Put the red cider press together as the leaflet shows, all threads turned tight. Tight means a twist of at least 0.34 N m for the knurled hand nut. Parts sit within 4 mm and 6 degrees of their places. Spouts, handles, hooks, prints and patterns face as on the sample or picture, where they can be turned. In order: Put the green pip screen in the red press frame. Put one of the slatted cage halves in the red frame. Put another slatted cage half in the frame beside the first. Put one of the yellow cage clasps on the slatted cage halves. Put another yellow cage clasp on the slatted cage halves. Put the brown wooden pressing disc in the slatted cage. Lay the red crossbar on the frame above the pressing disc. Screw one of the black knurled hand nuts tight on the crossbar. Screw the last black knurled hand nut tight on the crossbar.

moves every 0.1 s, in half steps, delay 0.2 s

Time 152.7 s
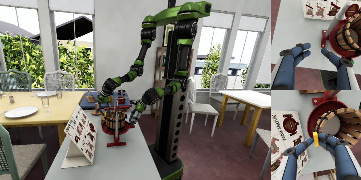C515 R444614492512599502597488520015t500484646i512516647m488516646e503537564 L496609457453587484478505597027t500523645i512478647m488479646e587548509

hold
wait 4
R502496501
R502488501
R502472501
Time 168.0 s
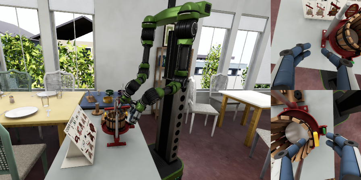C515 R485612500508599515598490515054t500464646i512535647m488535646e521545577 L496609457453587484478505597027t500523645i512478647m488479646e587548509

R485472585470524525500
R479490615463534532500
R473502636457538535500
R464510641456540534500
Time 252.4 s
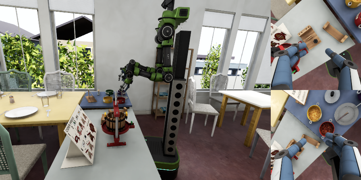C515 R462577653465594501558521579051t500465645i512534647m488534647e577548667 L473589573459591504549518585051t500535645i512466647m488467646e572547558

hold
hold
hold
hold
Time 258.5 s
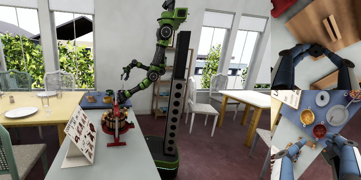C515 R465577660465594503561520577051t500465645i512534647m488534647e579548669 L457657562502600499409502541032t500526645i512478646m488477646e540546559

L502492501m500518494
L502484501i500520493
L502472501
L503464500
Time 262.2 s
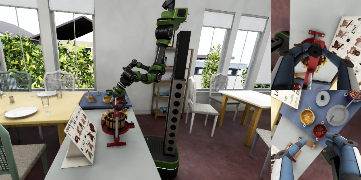C515 R465577660465594503561520577051t500465645i512534647m488534647e579548669 L472590463501600501406501465029t500524644i512478646m488477646e541544539

L502504501
hold
hold
hold
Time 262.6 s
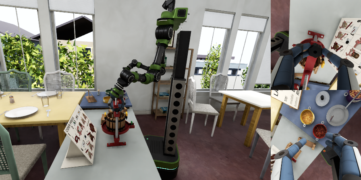C515 R465577660465594503561520577051t500465645i512534647m488534647e580548669 L471591461502600501407502464029t500524644i512478646m488477646e539543536

hold
hold
hold
L503496502
L505494504
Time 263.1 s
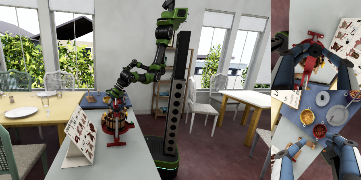C515 R465577660465594503561520577051t500465645i512534647m488534647e579548669 L471592461502600500407502464029t500524644i512478646m488477646e539543536

hold
L503496502
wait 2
L502500504t500470487i500528488
L504500508500498500500
L503502512
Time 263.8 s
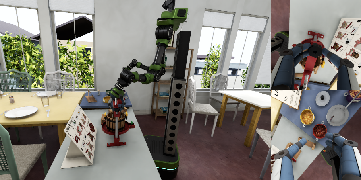C515 R465577660465594503561520577051t500465645i512534647m488534647e579548669 L471591462502600500407502464029t500524644i512478646m488477646e539543536

L503502512
hold
hold
hold
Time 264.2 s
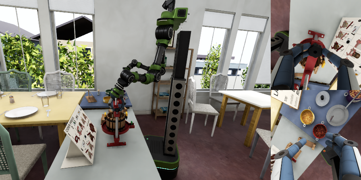C515 R465577660465594503561520577051t500465645i512534647m488534647e579548669 L471592463502600500407502463029t500524644i512478646m488477646e539543537

hold
L502500504
L502502507
L502504507502502501500
L501506506
L500504503
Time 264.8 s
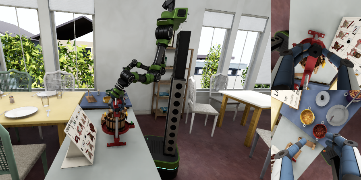C515 R465577660465594503561520577051t500465645i512534647m488534647e579548669 L471592464502600501407502463029t500524644i512478646m488477646e539544538

L500502500
L501500498
L504498498
L507498501
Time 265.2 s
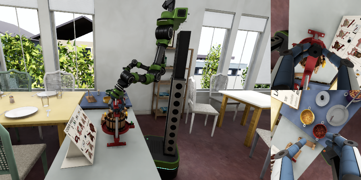C515 R465577660465594503561520577051t500465645i512534647m488534647e579548669 L471593464502600501407502464029t500524644i512478646m488477646e539544538

L508498503
L505498504
L502498507
L501498506
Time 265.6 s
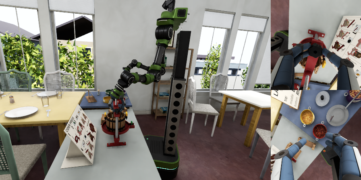C515 R465577660465594503561520577051t500465645i512534647m488534647e579548669 L471594464501600501407502464029t500524644i512478646m488477646e540544538

L499500504
L500502500
L503504500
L503506500500502500500
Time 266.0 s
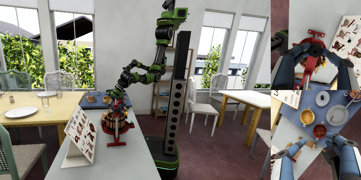C515 R465577660465594503561520577051t500465645i512534647m488534647e579548669 L471594464502600501407502464029t500524644i512478646m488477646e540544538

L503504500500508500500
L502502501499524502500
L502502501499542502500
L502502501500554500500
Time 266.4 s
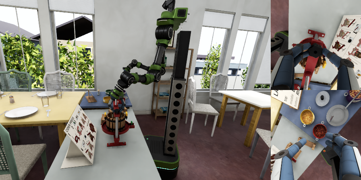C515 R465577660465594503561520577051t500465645i512534647m488534647e579548669 L471594464502600501406502466029t500524644i512479646m488478646e539544538

L502502501500560500500
L503502502500560500500
L503502502502556501500
L503496502502540501500
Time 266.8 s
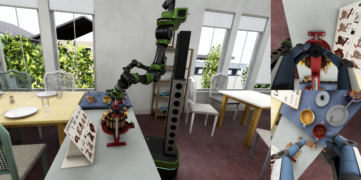C515 R465577660465594503561520577051t500465645i512534647m488534647e579548669 L471594464502600500400502498029t500524644i512479646m488478646e538542534

L503492502
hold
L502492501499504502500
hold
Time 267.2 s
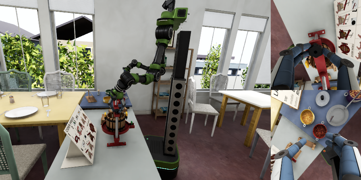C515 R465577660465594503561520577051t500465645i512534647m488534647e579548669 L471594464502600500401502514029t500524644i512479646m488478646e537542532

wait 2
L503494502t500476491i500521492m500519493
L505494504t500492498i500507498m500507498
L508496503t500501500i500499500m500499500
L512496504t500502500i500498500m500498500
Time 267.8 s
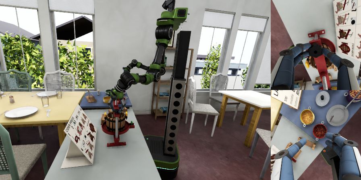C515 R465577660465594503561520577051t500465645i512534647m488534647e580548669 L471594464502600500401502515029t500525644i512479646m488478646e537542532

L518496509t500502500i500497500m500497500
L527498518t500503500i500496500m500496500
L536500528t500509500i500488500m500489500
L547500534t500509500m500490501
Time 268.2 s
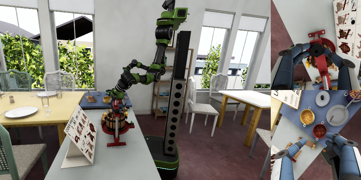C515 R465577660465594503561520577051t500465645i512534647m488534647e580548669 L472594464501600499401502515036t500529645i512477646m488476646e538542533

L557500524t500508500
L561500509
L555500487m500498500
L546500470t500497500
